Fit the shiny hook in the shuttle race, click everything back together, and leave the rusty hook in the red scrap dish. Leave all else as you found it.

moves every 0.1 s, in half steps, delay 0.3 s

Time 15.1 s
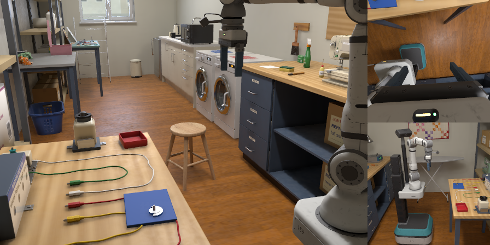C517 R532538513500600501476499597110e602488452

hold
B500500497
B500500490
B500500478
B500500464
R500500502 B500500450
B500500438
R502500502 B501500425
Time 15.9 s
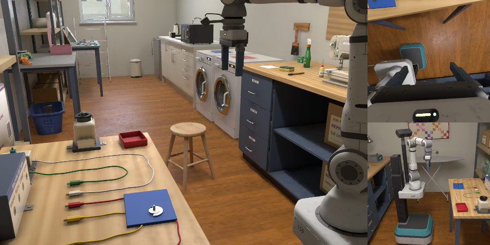C517 R533538515500600501478499598110e602488452

B500500414
B500500405
B500500397
B501499390
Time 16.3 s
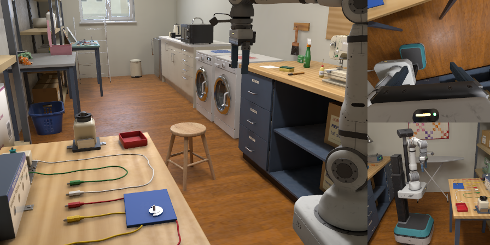C517 R542538526500600501491499600110e602488454

R500502502500502500500 B500500386
R504498498 B500500382
B501498380
B500500381
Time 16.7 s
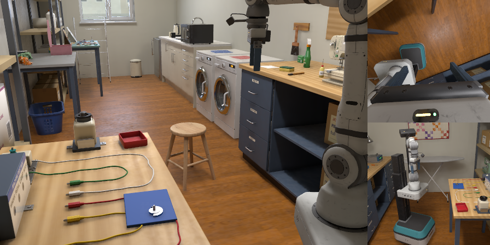C517 R559538540500600501512499599110e603488458

B498501384
B501497395
B501498402
R498500498 B498501412
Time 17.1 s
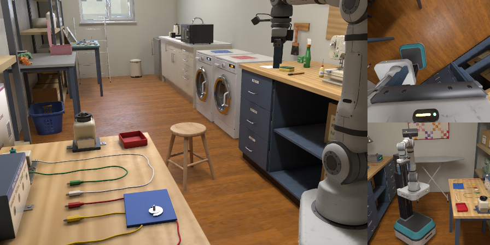C517 R583538551501600501537499593110e605488461

B499498422
B500498431
B499499442
R498496494 B500498454
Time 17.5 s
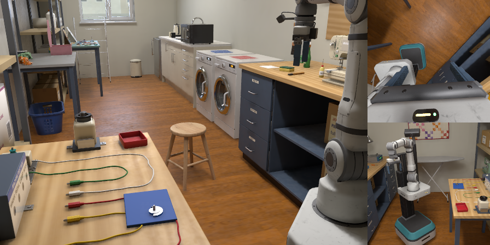C517 R606538558501600501556499583110e608488465

R498502504500498500500 B500498466
B501499478
B506498487
R498500500 B514498492
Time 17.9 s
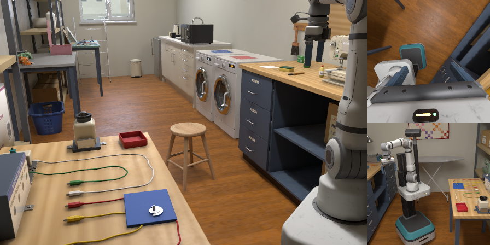C517 R616538559501600501563499577110e609488466

B523499496
B532500501
B539500504
R496502504 B545500505
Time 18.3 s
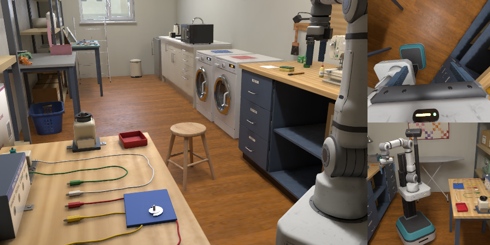C517 R616538563500600501566499575110e606488470

B550501505
B553501505
B555501505
B556501506
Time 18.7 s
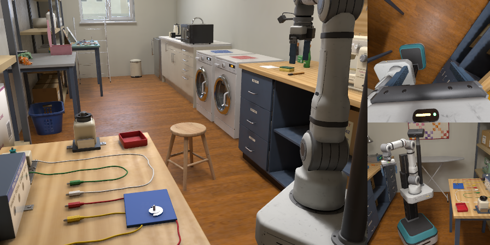C517 R604538573501600501566499575110e596488479

B556502506
B553502506
B549502505
B544502504
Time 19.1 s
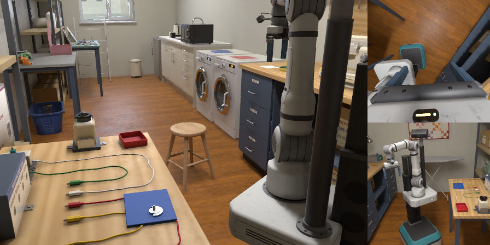C517 R586538589501600501566499575110e579488494

B537502504
B529502503
B521503502
B512503500
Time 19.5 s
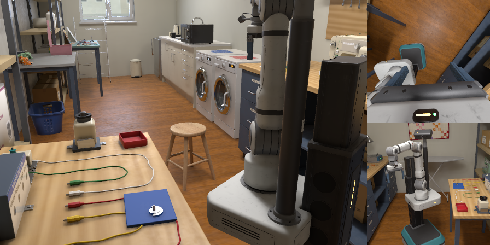C517 R569538603501600501565499576110e560488510

hold
hold
hold
hold
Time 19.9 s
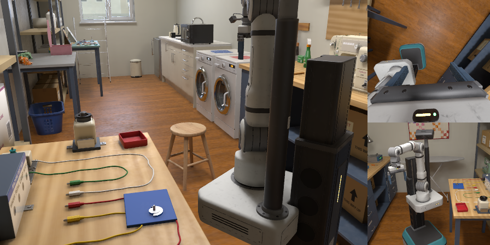C517 R564538607501600501565499576110e556488514

R474502490500496500460 B500500500
R444506480500490500460
R416508470500486500460
R404510466500482500500
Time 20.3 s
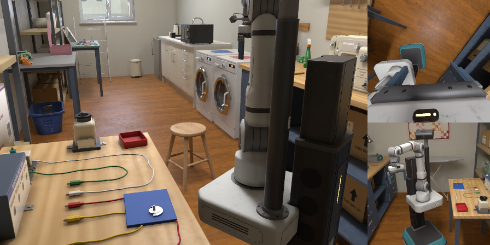C517 R564538607501600501565499576110e556488514

R398510462500482500460
R396510462498482502460
R396510462498482502460
R396512462500482502468
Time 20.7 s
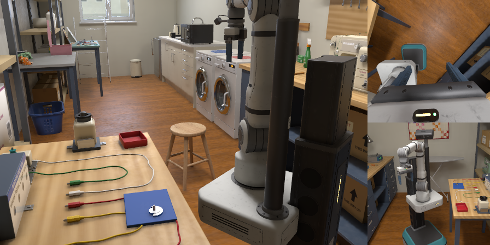C517 R546540601501600501556498583087e556488508

R394510462500482500500
R396510464498480500500
R396512464498480502500
R396512462500482502500
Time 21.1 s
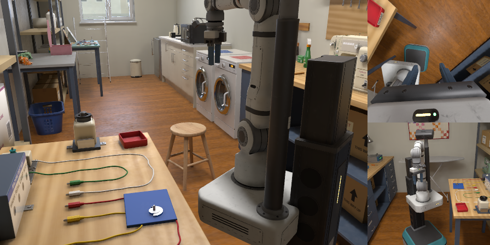C517 R522543592501600501543498590047e557488505

R394510462500482502500
R394512464498482502500
R394512464498482502500
R394510464500482502500
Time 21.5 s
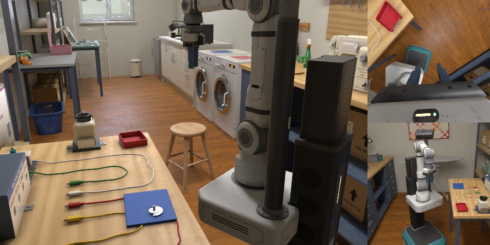C517 R503545585501600501532498595042e556488508

R394510464500480500500
R394512464498480500500
R394512464498482502500
R394512464500482502500
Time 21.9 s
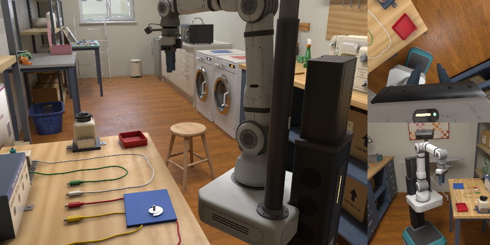C517 R481547577501600501519499598042e550488514

R396510464500482502500
R394510464498482500500
R396512464498482500500
R394512464500482502500
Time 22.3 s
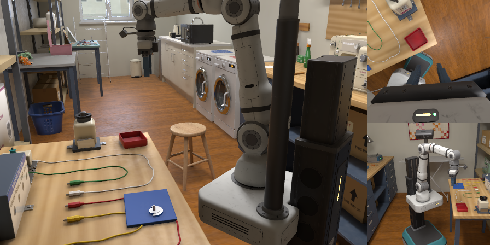C517 R458549570501600501505499600042e539489519

R396512462500482502500
R396510462500480502500
R396512464498480502500
R396514464498482502500
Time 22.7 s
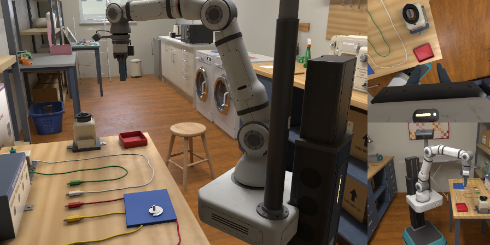C517 R436552562501600501492499600042e523494524

R402526466500482500500
R410540468500482500500
R438552478
R468554490500496502500
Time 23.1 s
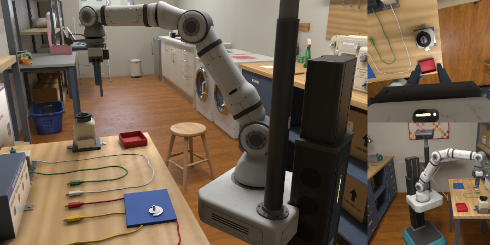C517 R415554554500600500479500598042e505503526

R490532496
R498512498
hold
hold
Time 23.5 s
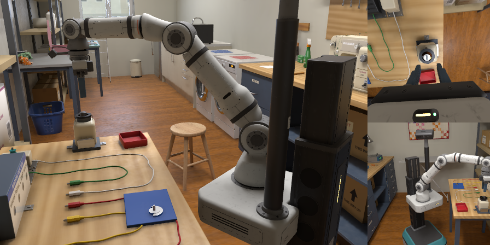C517 R403565550500600500472500596042e493512526

hold
R498520496
R496542492
R494554490
R494552492500502500500
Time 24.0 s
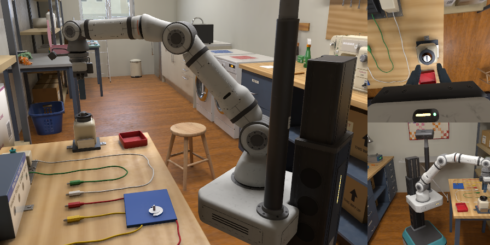C517 R403565550500600500472500596042e493511526

R498546496
R500540498
R500522500
hold
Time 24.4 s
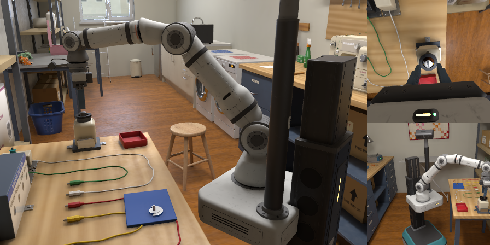C517 R402576548500600500473500596042e492512525

hold
R502498500500500500470
hold
hold
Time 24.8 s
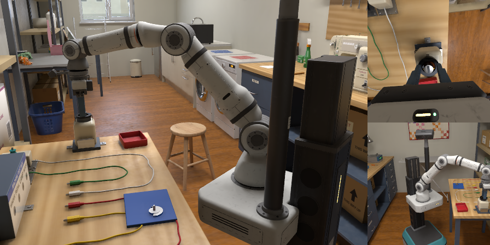C517 R402581548500600500473500596042e491512525

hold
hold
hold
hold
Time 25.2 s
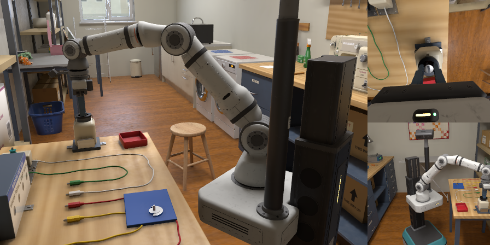C517 R402581548500600500473500596025e491512525

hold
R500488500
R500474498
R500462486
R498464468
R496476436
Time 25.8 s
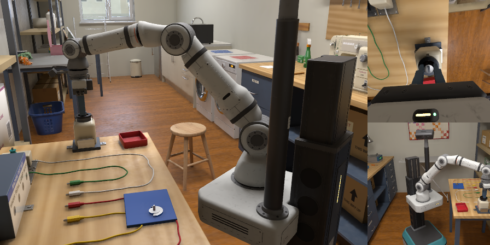C517 R402579548500600500473500596024e492512525

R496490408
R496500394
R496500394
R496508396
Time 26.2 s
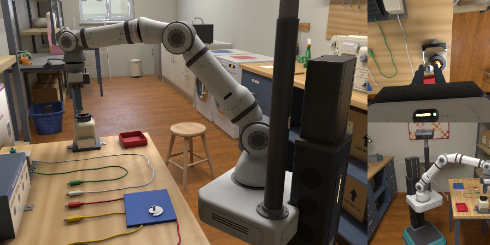C517 R401573539500600500473500596025e492511522

R494522400
R494544412
R496566428
R498586450
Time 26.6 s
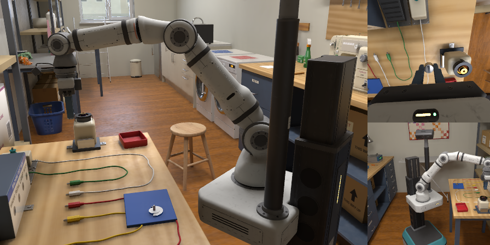C517 R400574517500600500473500596024e493509513

R500596472
R500596490
R500588496
R500570498
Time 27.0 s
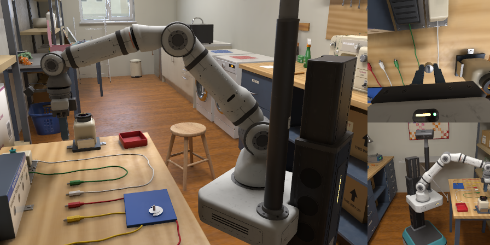C517 R399589503500600500473500596024e491511506

R502552500
R502534502
R500524502
R500514500
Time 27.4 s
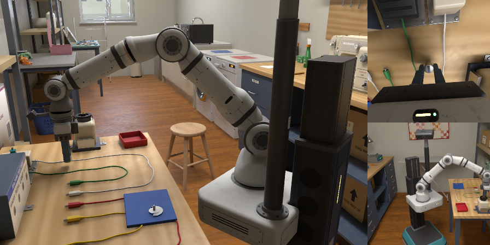C517 R399606502500600500473500596024e487515506

hold
hold
R500502500500500500517
R500500500
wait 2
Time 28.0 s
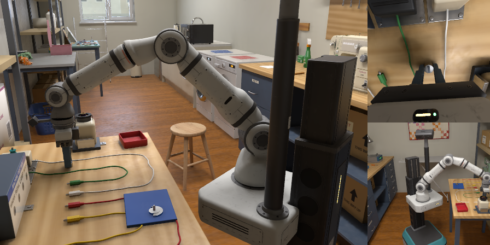C517 R400610502500600500473500596024e485516506

hold
hold
hold
hold
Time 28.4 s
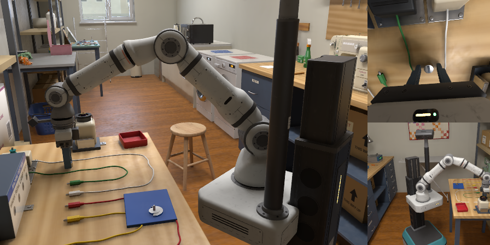C517 R400610502500600500473500596041e486516506

R500466500
R500432500500500500535
R502404500
R500398504
R500396516
R502400532
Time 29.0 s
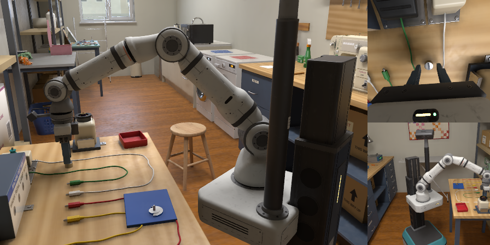C517 R399604502500600500473500596041e487514506

R504418558
R504438580
R504464596
R504482604
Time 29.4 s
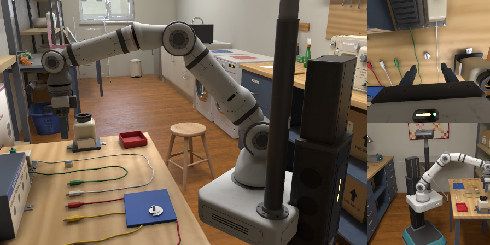C517 R400582506500600500473500596070e492510507

R504496608
R504500606
R506512600
R506524588
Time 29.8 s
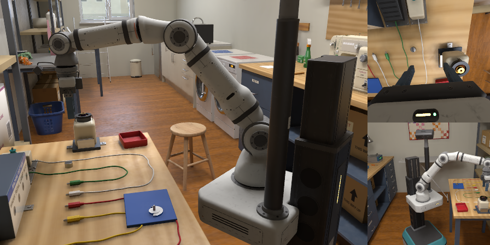C517 R401573525500600500473500596076e493509515

R502540556
R500550520
R500534500
R502512498
